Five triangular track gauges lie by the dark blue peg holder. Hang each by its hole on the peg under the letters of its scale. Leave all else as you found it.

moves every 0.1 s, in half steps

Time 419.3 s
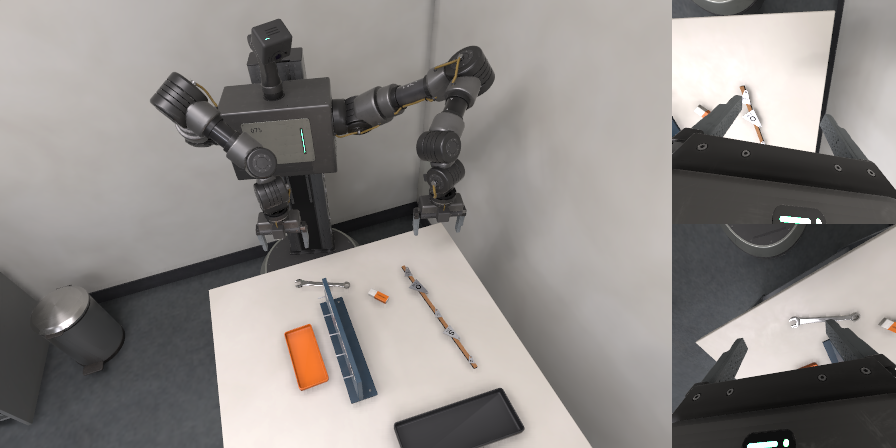C547 R445725438500600500600500502110e398618467 L555726446500600500600500502110e576633500

hold
R500494500 L500494500
R500482500e500482500 L500482500e500482500
R499466501e500464500 L500464500e500464500
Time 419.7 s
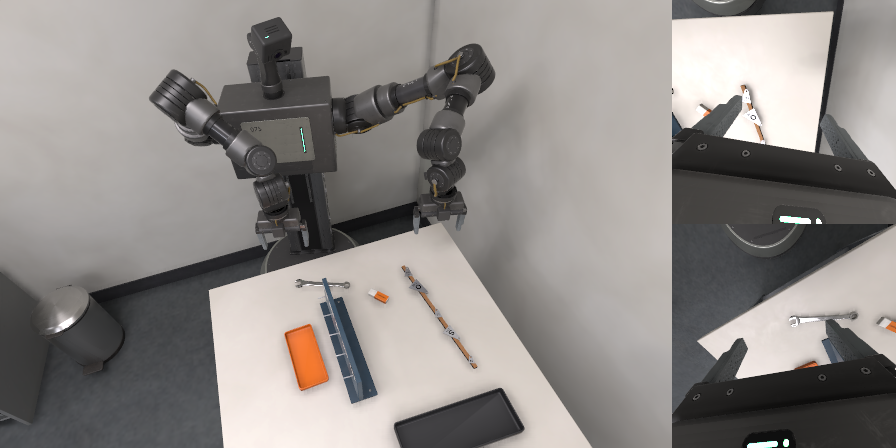C547 R446722438500600500600500502110e398617467 L556723446500600500600500502110e576631500

R499452501e499454501 L499450501e499454501
R499448501e497454503 L499448501e497454503
R500452500e497456503 L499452501e499456501
R500458500e500458500 L500458500e500458500
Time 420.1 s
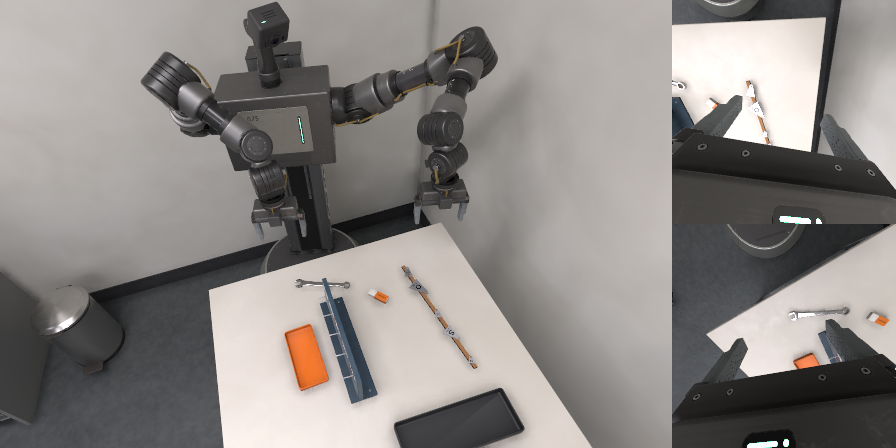C547 R445711439500600500600500502110e397607468 L555712446500600500600500502110e576622501

R500460500e501458499 L500460500e501460499
R500464500e503460497 L500464500e501462496
R500474500e503468494 L499474499e501466496
hold
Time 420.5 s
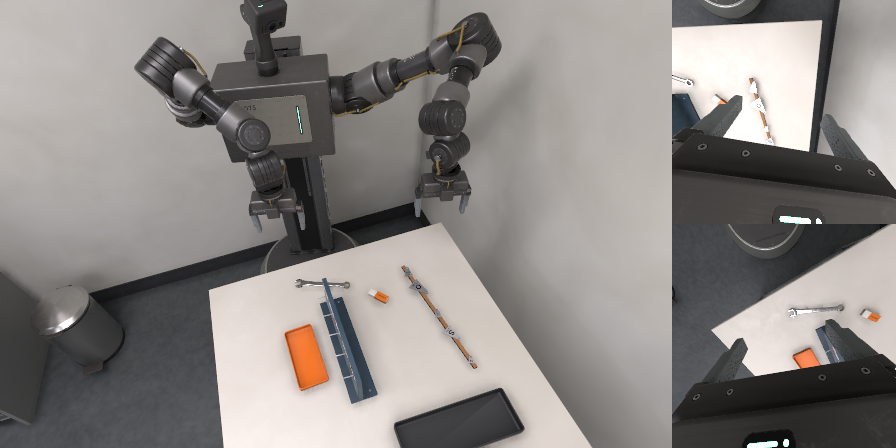C547 R445705439500600500600500502110e398599467 L555706446500600500600500502110e576613500

hold
hold
hold
hold
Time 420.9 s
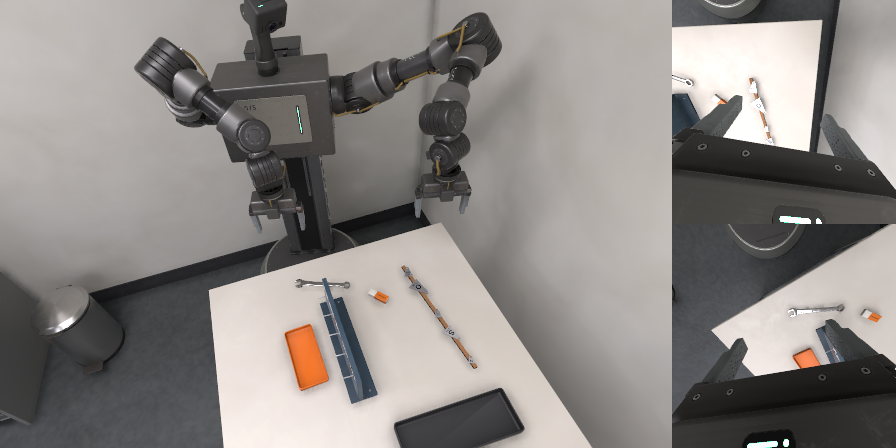C547 R445705438500600500600500502110e398599467 L555706446500600500600500502110e576613500

R500504494500512497460 L483480515501506501500
R502512486501524496460 L467460526502512504500
R504518481500532494460e483530468 L457450531503514506500
R504522481500536494464e479534464 L454448534504514507500
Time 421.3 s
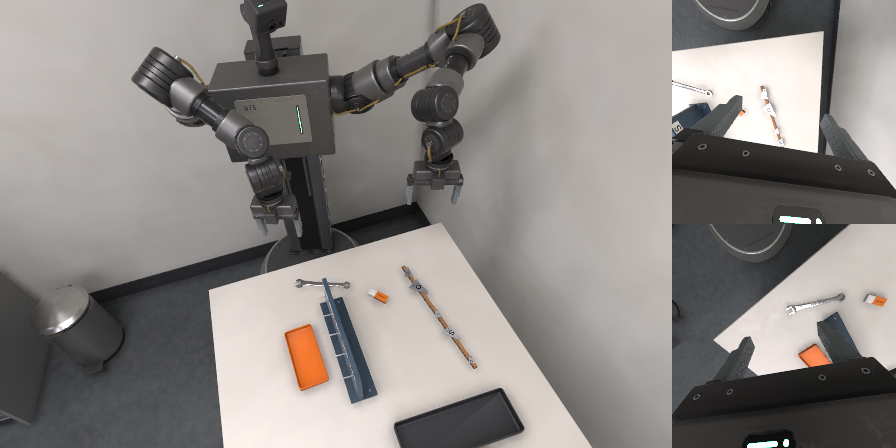C547 R446707436503600500599497487089e396602463 L550700450497600501600503495110e576609504

R502522480500538494500e482532469 L453448535504516507500
R502522480500538494500e487526476 L453448535504516507500
R504520481500538494500 L453448535504516507500
R501520482497538494500 L452446534503516508500
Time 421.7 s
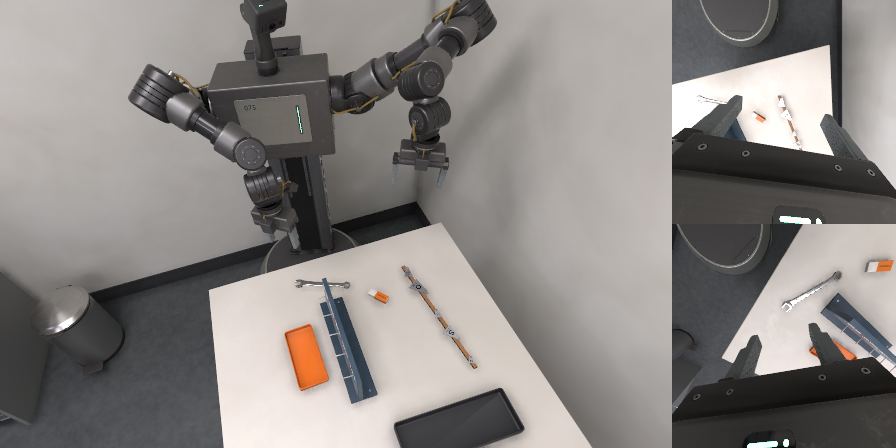C547 R447713431507600499590493457067e393608457 L539687459492600504598508482110e574604510

R499520483497538494500 L452448534506518508500
R499520483500538494500 L452448534506518508500
R498518482500538494500 L450448533504516507500
R498518482497538494500 L451448531503516508500
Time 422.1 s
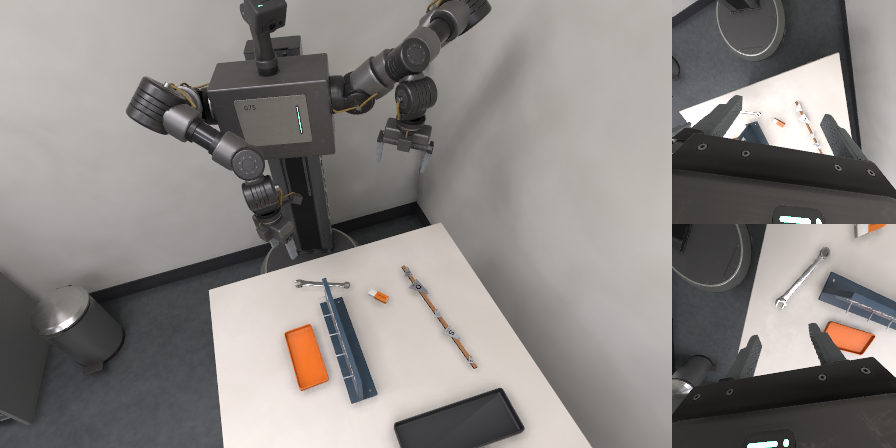C547 R447717427510599495573489433067e390613454 L528676466488599508595514471110e570598515

R497518486497538494500 L452448534503516508500
R495516487497538494500 L453448535506516508500
R494516486496538496500 L452448534506516508500
R492516485496538496500 L451448531504516507500
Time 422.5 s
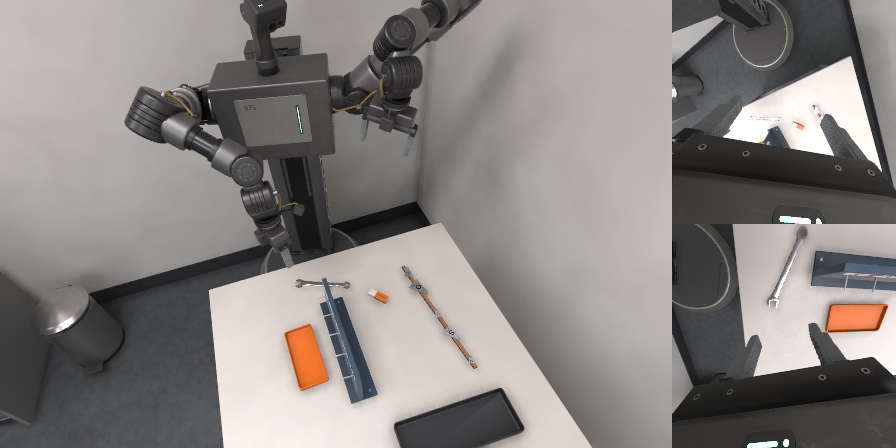C547 R445721424511599490551485415067e388617451 L518665473484598513589520460110e567593520

R493516487498538496500 L453450533504516507500
R493516487498538496500 L454448534504518507500e488486513
R491514489496538496500 L457452531503516508500
R491514489496538496500 L463460525504512507500
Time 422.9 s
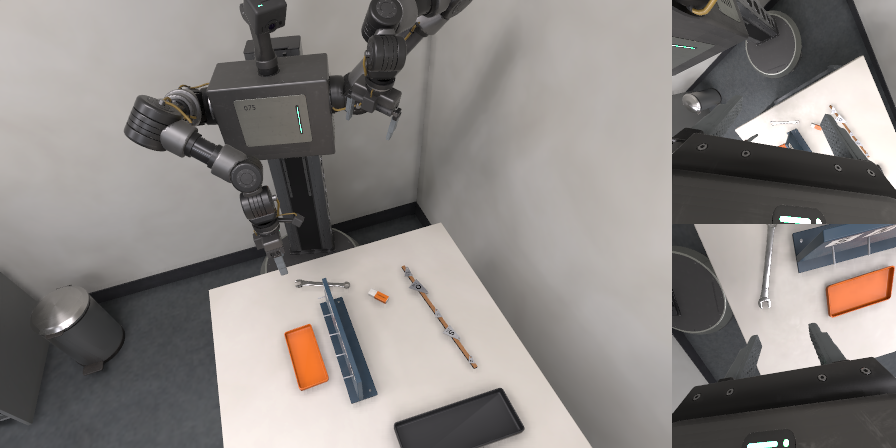C547 R444724422511598485524482405067e387621449 L508654480481597517583525450110e564590523

R488512489496536496500 L478476515503508506500
R486512489496538496500
R486512492494538497500 L499500501500500500500
R486512492494538497500e500506497
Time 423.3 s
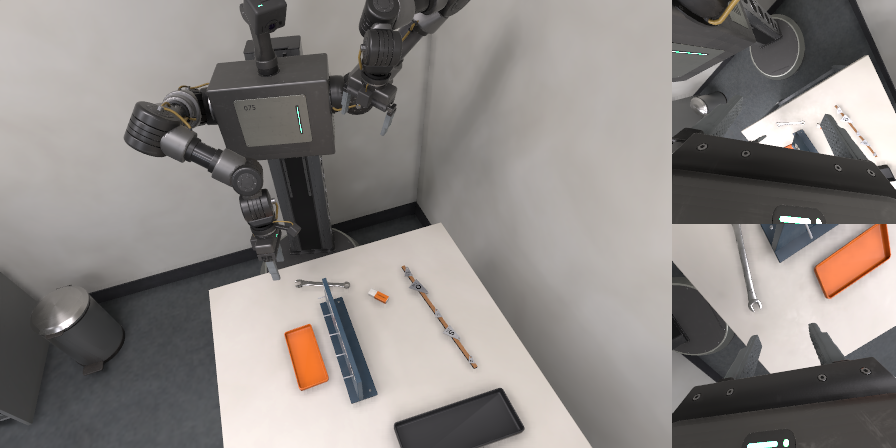C547 R441727419508597478496479402067e386624447 L506652481480596518582526448110e563589524

R486510495494536495500e501504499
R483510495494536495500
R480510495496538496500
R479510496494538497500
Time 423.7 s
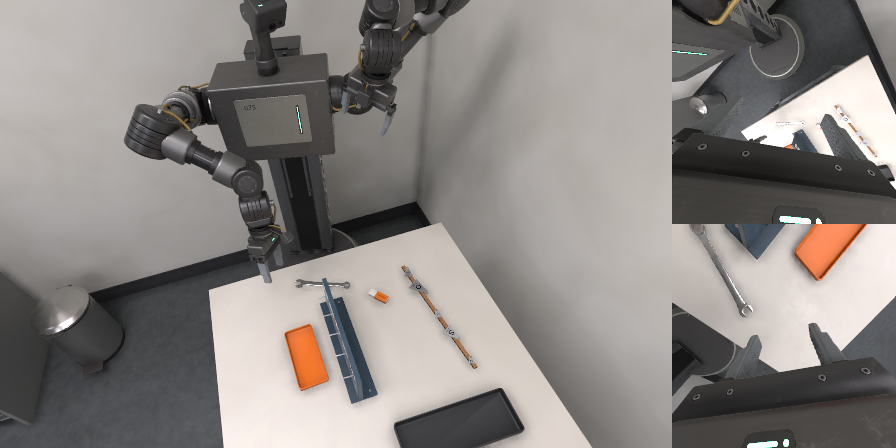C547 R437729418505596473468476409067e385625447 L506652481480596518582526449110e563589524

R480508498493538496500
R479508499494538495500
R476506499494538495500
R476506499493538496500
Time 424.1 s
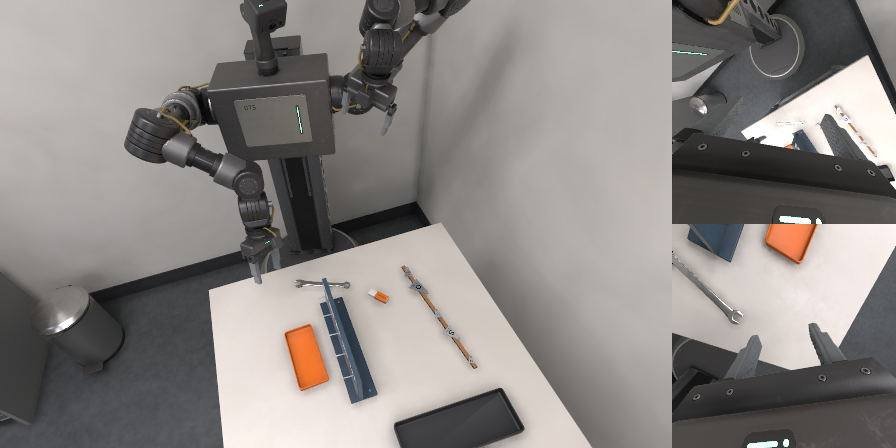C547 R432731418500595467442473423067e384627446 L506652481480596518582527449110e563589524

R475506501493538496500
R475504504493536496500
R473504505494536495500
R470504505494538495500
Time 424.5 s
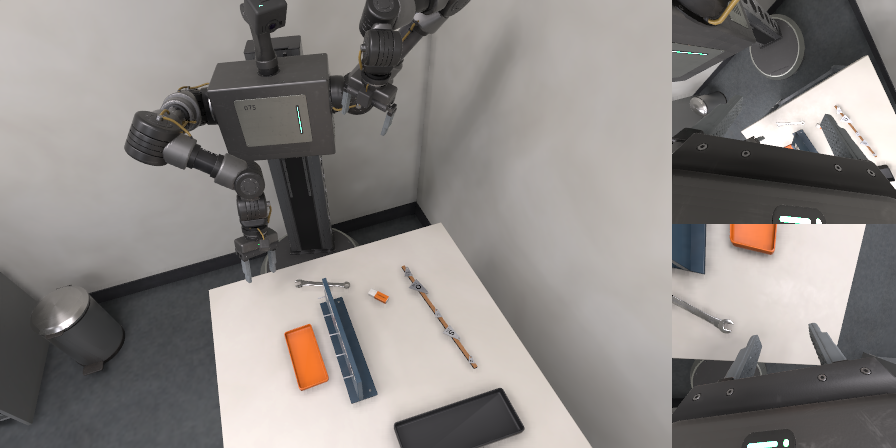C547 R427732418495593464425473440067e384628445 L506652481480596518582527449110e563589524

R469502504493538496500e504498501
R470502505493536496500
R468500508493536493500
R466500510493538493500
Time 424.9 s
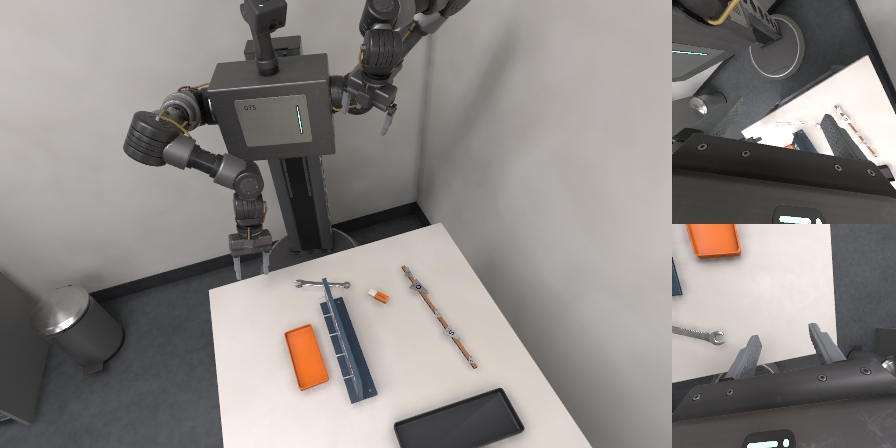C547 R420732420488591461409474468067e383629445 L507652481480596518581527449110e563589524

R464500510493538493500
R464500512493538493500
R464498512493536493500
R462498514491536495500
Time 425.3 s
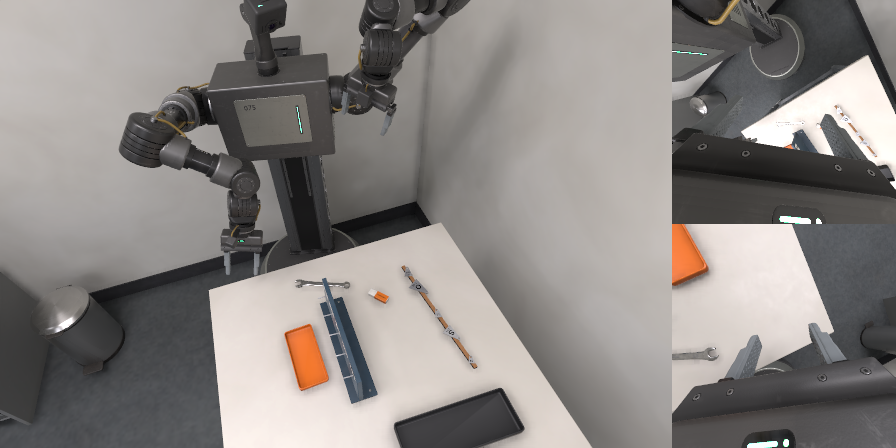C547 R412732422482590461402479496067e381629445 L506652481480596518582527449110e563589524

R461496515493536493500e497486506
R459496517493538493500e496480507
R459494517491536492500e490486505
R457494520491536492500
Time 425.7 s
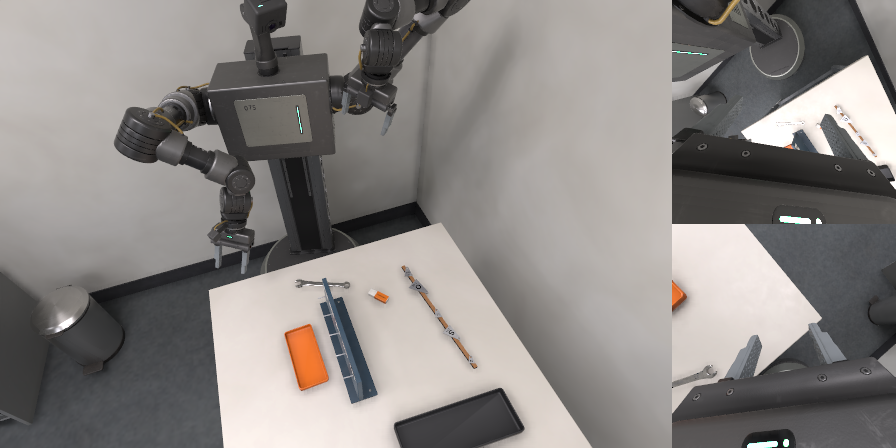C547 R404731425477589461404484521067e379626446 L506652481480596518582527449110e563589524

R455494521493536490500
R455494521493536490500
R453492521493536490500
R454492523493536490500
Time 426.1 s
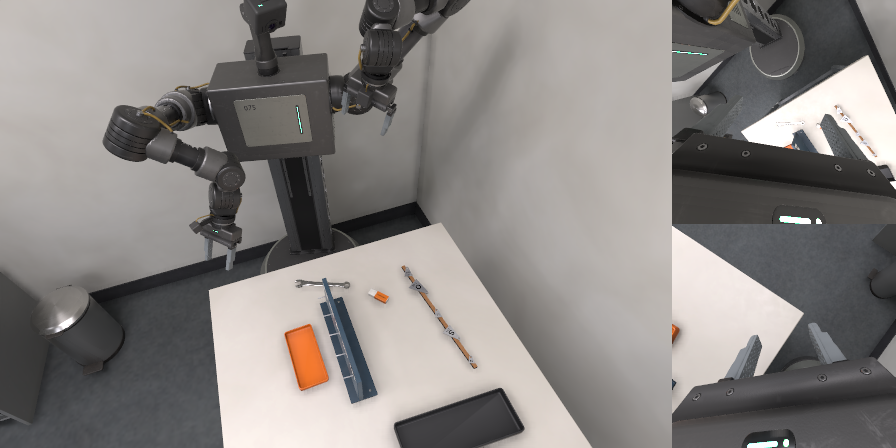C547 R393729430473589462414494550067e373625446 L506652481480596518582527449110e563589524

R458492521493532490500
R467494518494526492500
R480496509
R494498503500504500500
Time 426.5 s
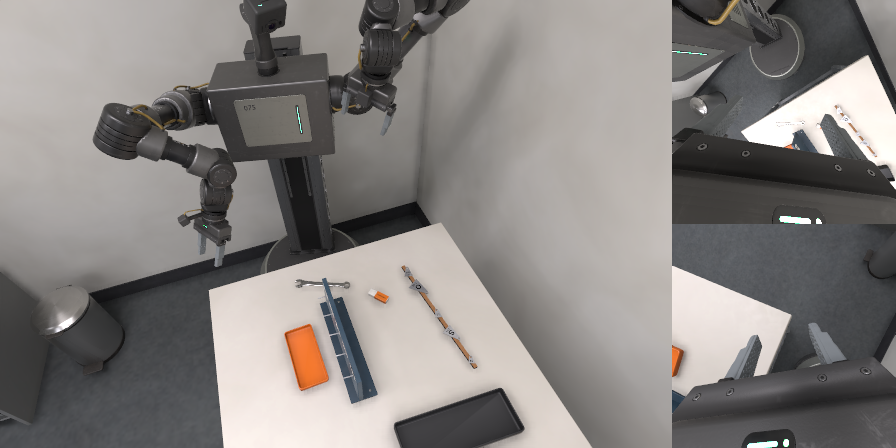C547 R387728433472589463422501562067e368623447 L506652481480596518582527449110e563589524

R500500500
hold
hold
B500500505
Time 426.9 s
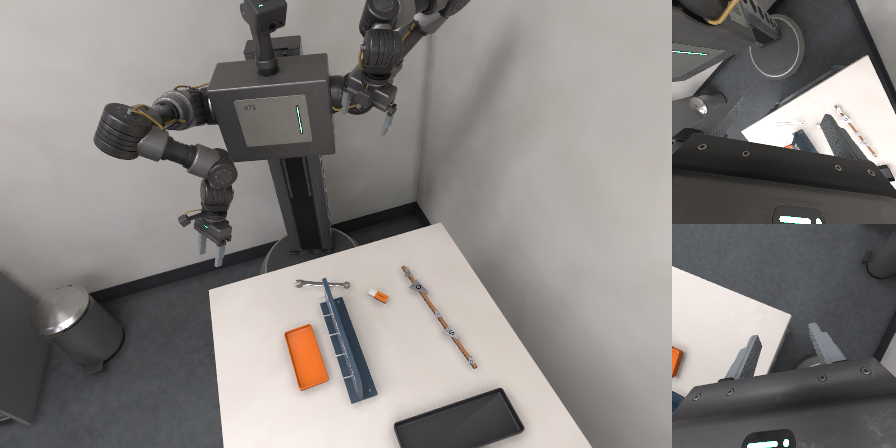C547 R388728433471589464422500562067e368623447 L506652481480596518582527449110e563589524

B500500515
B500500527
L504500501 B500500537
R504498501 B500500546
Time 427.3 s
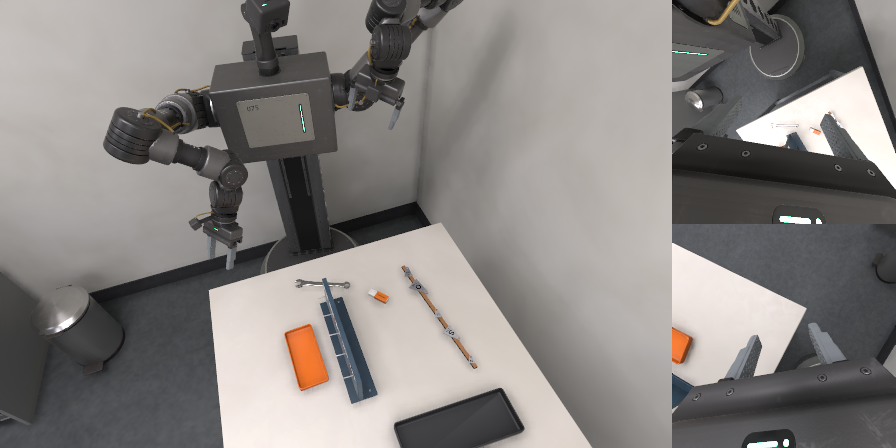C547 R396729430474589462418500557067e376623442 L511652486479596517585526455110e565589533

B500500555
B500500561
R500500500 L500500503 B500500568
B500500573
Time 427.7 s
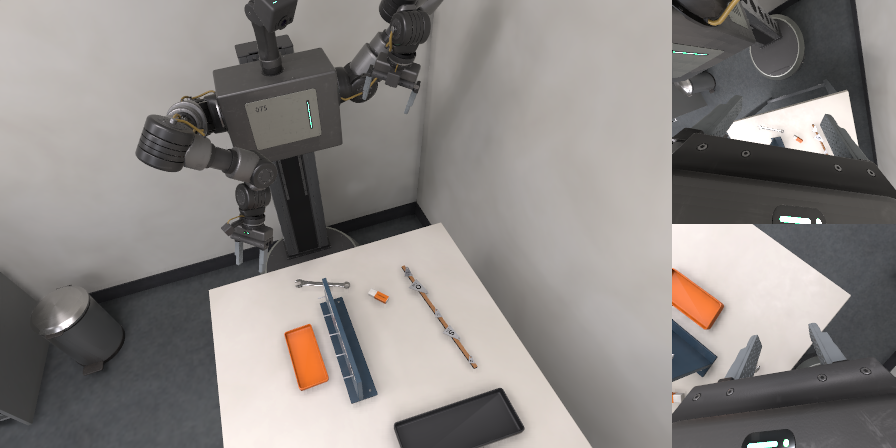C547 R423728424482589457408500538067e398623432 L524652503476596512593527474110e566589556

B500500576
R501498501 B500500578
B500500578
R500500500 B500500579
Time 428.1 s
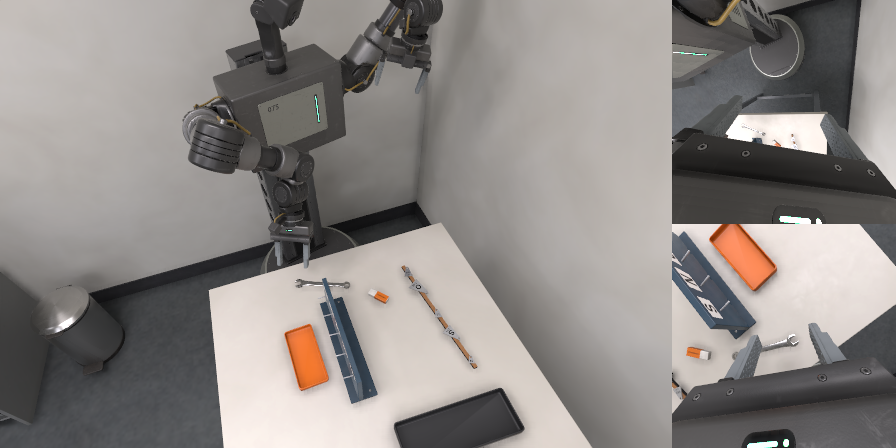C547 R454728424493589454401500515067e427623426 L533652525474596506596527496110e562589587

B500500575
B500500571
B500500565
B500500558
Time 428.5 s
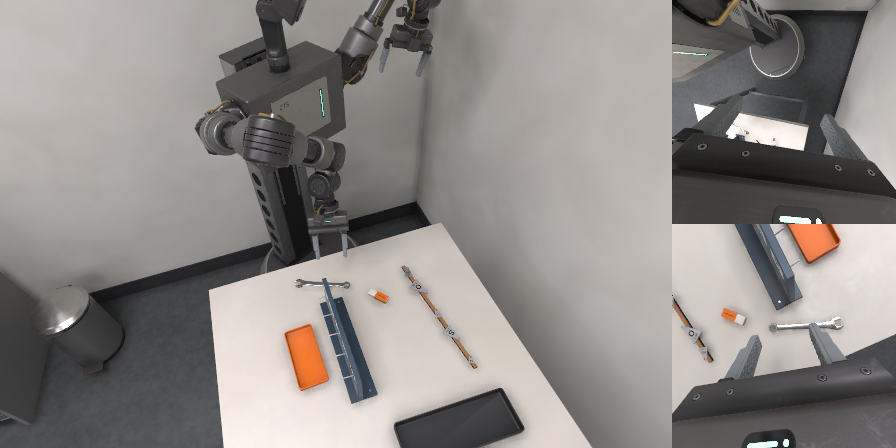C547 R481728430503589454400500494067e455623427 L537652546473596500595527517110e551589613

B500500550
R497500497 B500500541
R497500497 B500500531
L500500497 B500500520
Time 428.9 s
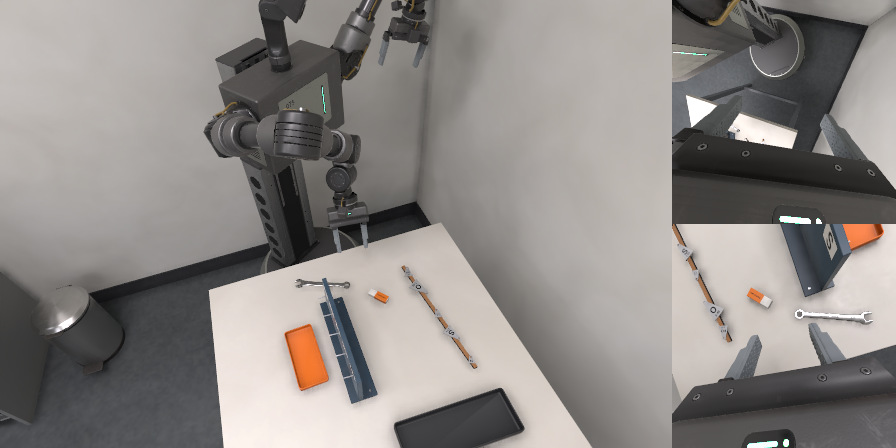C547 R495728436508589454402500483067e471623430 L537652557473596497592527527110e543589627

B500500510
R497500497 B506500506
L500498497 B519500510
L504500496 B534501519
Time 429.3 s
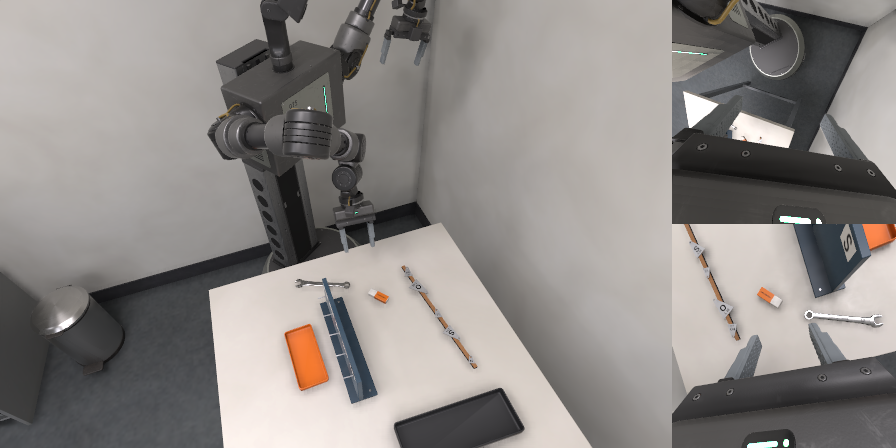C547 R501728435510588454402501479067e477623429 L539651557474596496592526530110e543589627

B545501526
R510506498 B551501528
B550501528
B544501526
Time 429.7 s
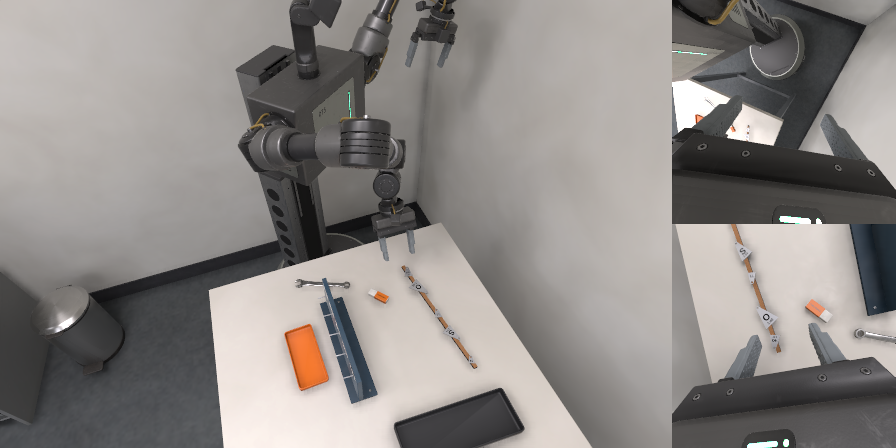C547 R530729427513589456404500471067e504623420 L558652552473596494589527538110e553589623

B532501519
B515500509
hold
hold
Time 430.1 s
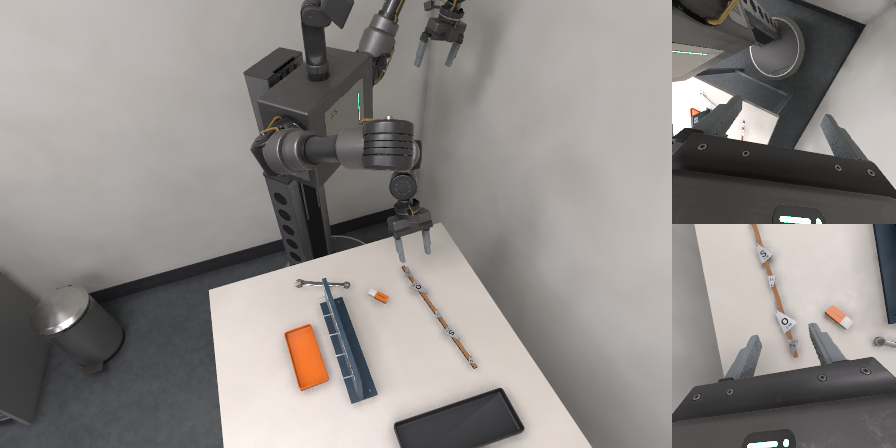C547 R538729426514589456405500469067e515623417 L563652551473596494588527540110e557589622

R494496500
hold
hold
hold
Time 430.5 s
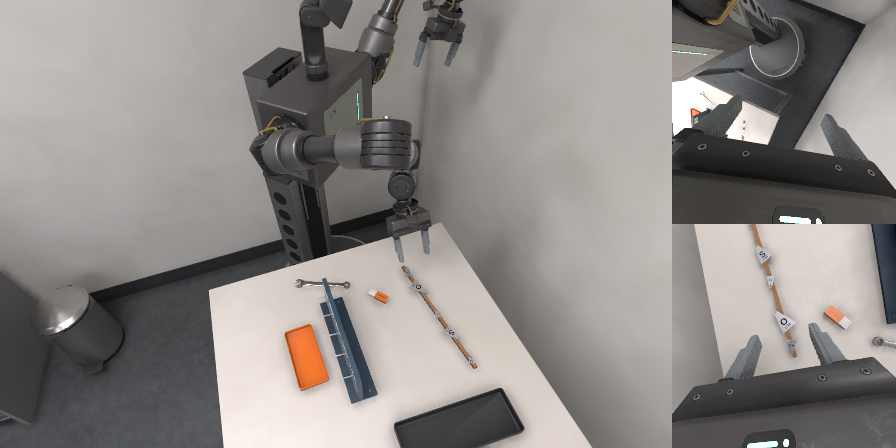C547 R537729426514589456405500469067e515623417 L562652551474596494588527540110e557589622

hold
hold
hold
hold
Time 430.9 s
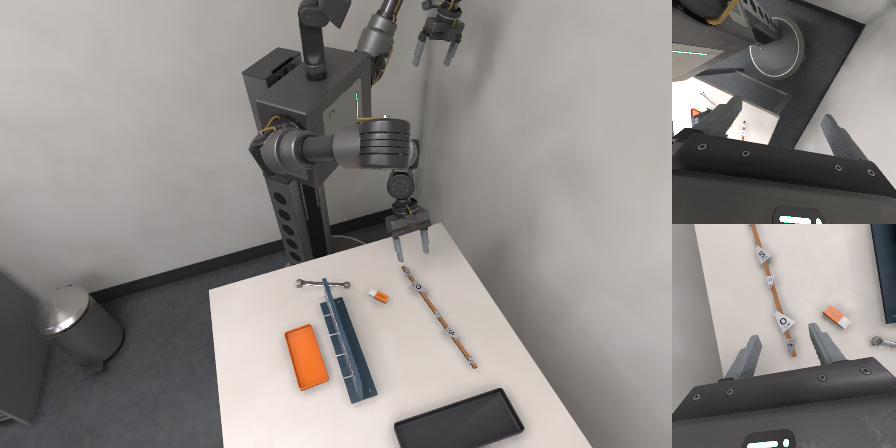C547 R537728426515589456405500469067e515623417 L562652552474596493588526540110e557589622

R503524508500498500500
R503548520500496500500
R504566528500496500500
R504574531500494500500
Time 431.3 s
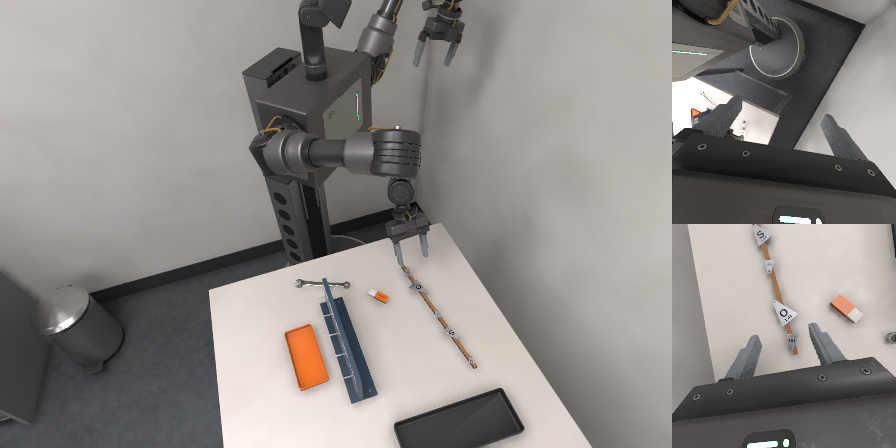C547 R537737429515589456406500467067e521632420 L562652552474596493588526540110e557589622

R504568528500494500500
R504554523
R502530513
R499510504
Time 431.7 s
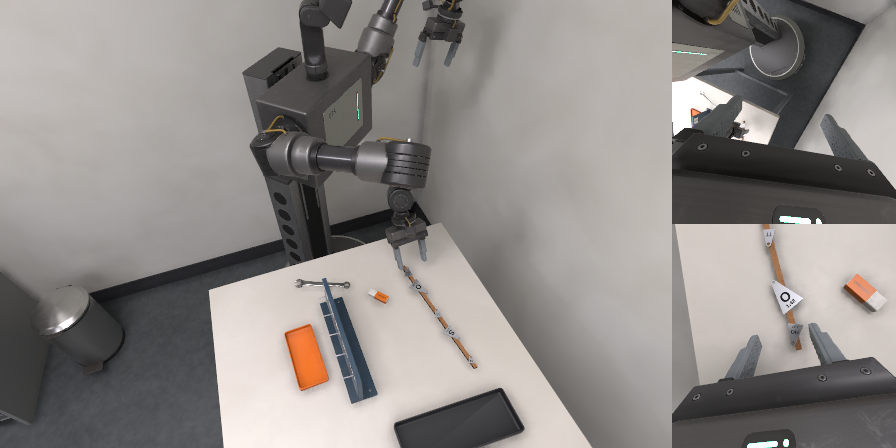C547 R538749434516589456407500464067e527643424 L562652552474596493588527540110e557589622

hold
hold
R500500500500498500500
hold
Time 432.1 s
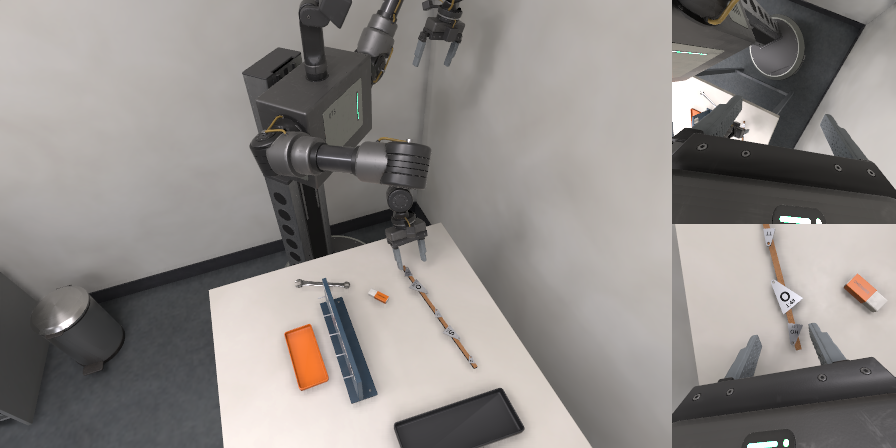C547 R538749434517589457407500464067e527643424 L562652552474596493588527540110e557589622

hold
R491508483501504499470
R484518471501506499500e488510475
R484524474
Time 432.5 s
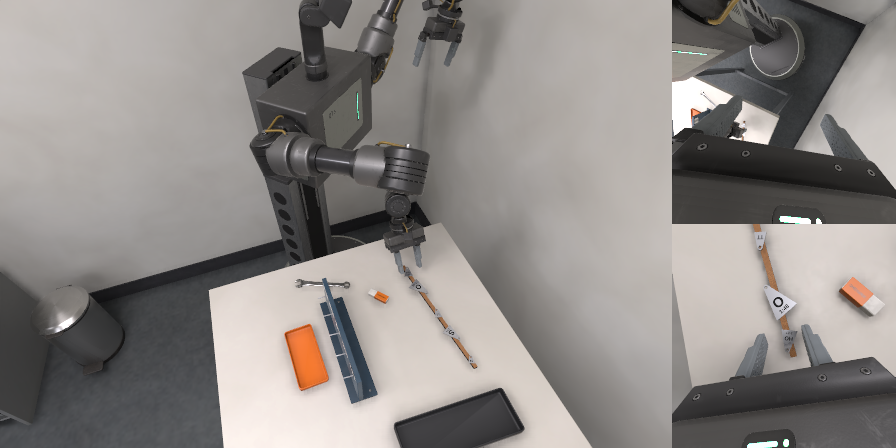C547 R536751431516589457406500466048e525644421 L562652552474596493588527540110e557589622

R492524485
R497526494
R500526500
R500516503
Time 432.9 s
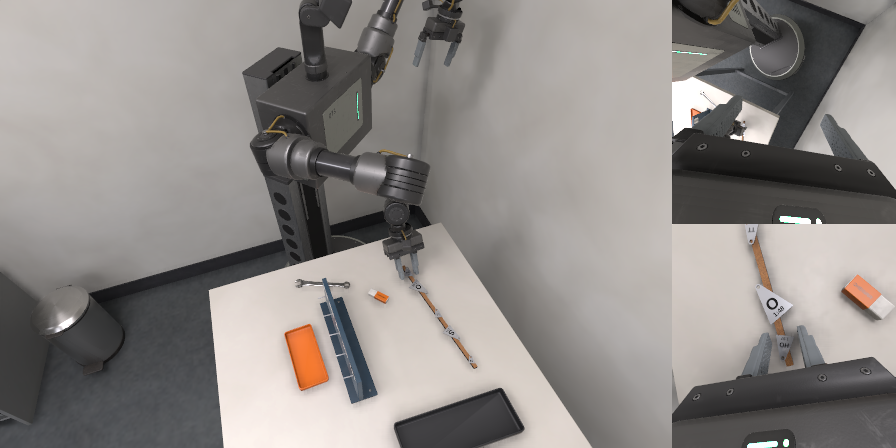C547 R535757429516589457406500466037e525649419 L562652552474596493588527540110e557589622

R500506500
hold
R500500500
R499500501500502500482
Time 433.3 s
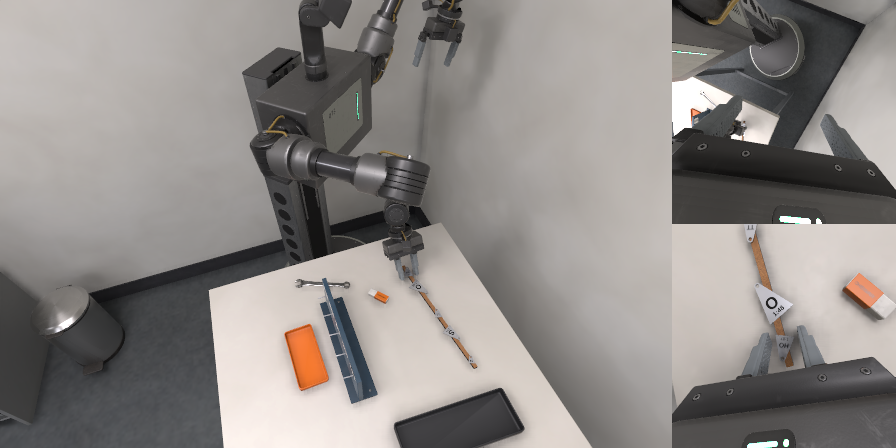C547 R535757429516589457406500466037e525650419 L562652552474596493588527540110e557589622

hold
R500500500
hold
hold
hold
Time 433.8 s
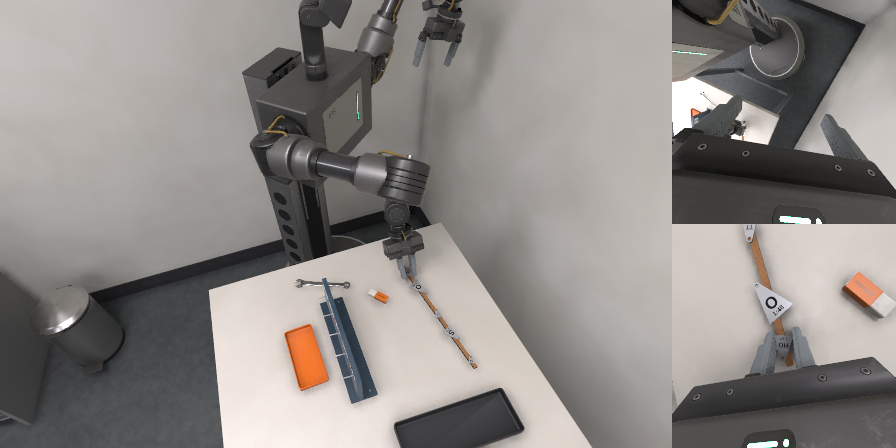C547 R535757429516589457406500467023e526650420 L562652552474596493588527540110e557589622

R500498500500500500494
R500484500
R500468500
R500460500
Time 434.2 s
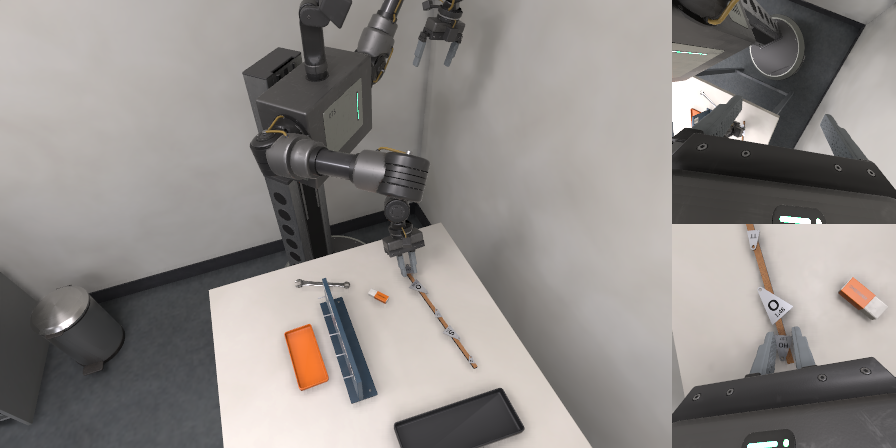C547 R535754429516589457406501467023e525647419 L562652552474596493588527540110e557589622

R500462500
R499476499
hold
hold
R500500500
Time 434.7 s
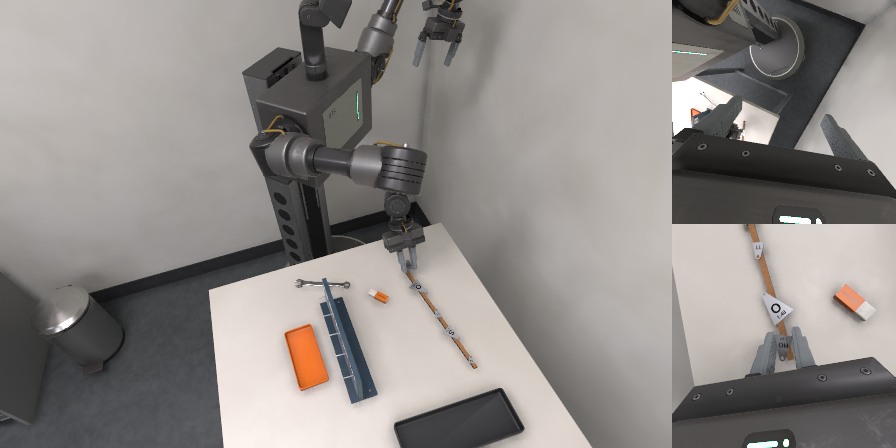C547 R535749429516589457406500467023e524642419 L562652552474596493588527540110e557589622

R499498499
R497490489504508493500
R495482473508516486500
R495476462512522478500
